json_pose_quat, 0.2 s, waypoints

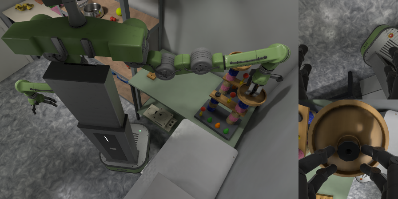R 80 -804 1144, 0 0 -100, -96 28 0, 41, tips 18 -29 146, 18 29 147, -18 28 147, -18 -28 147. L 11 507 842, 0 0 -100, 51 -86 0, 126, tips 18 74 147, 18 -74 147, -18 -74 147, -18 74 147. Base. Camera -546 -357 1942, 53 9 -84, 12 -99 -3
{"right": {"position": [0.080, -0.804, 1.144], "rotation": [0.002, 0.600, -0.800, -0.001], "gripper": 0.041, "thumb": [0.018, -0.029, 0.146], "index": [0.018, 0.029, 0.147], "middle": [-0.018, 0.028, 0.147], "ring": [-0.018, -0.028, 0.147]}, "left": {"position": [0.011, 0.507, 0.842], "rotation": [0.001, 0.964, 0.265, -0.001], "gripper": 0.126, "thumb": [0.018, 0.074, 0.147], "index": [0.018, -0.074, 0.147], "middle": [-0.018, -0.074, 0.147], "ring": [-0.018, 0.074, 0.147]}, "base": [0.000, 0.000, 0.000]}

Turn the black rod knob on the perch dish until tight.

{"right": {"position": [0.072, -0.804, 1.144], "rotation": [0.001, 0.753, -0.658, -0.001], "thumb": [0.018, -0.029, 0.147], "index": [0.018, 0.028, 0.147], "middle": [-0.018, 0.029, 0.147], "ring": [-0.018, -0.028, 0.146]}}
